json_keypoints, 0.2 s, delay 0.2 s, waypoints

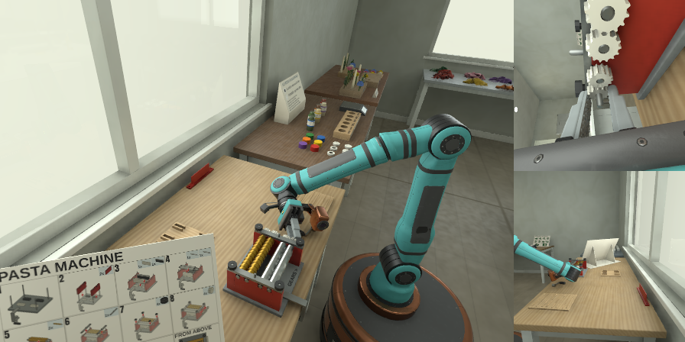R 443 377 79, -50 86 -13, 26 0 -97, 23. Base. Camera 302 1057 740, 33 -78 -53, -91 -42 6
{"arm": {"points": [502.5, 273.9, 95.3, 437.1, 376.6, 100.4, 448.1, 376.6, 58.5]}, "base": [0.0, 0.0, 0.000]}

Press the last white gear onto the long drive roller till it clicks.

{"arm": {"points": [503.2, 282.7, 96.7, 439.8, 384.9, 89.6, 445.1, 384.8, 70.3]}, "base": [0.0, -0.3, -0.001]}
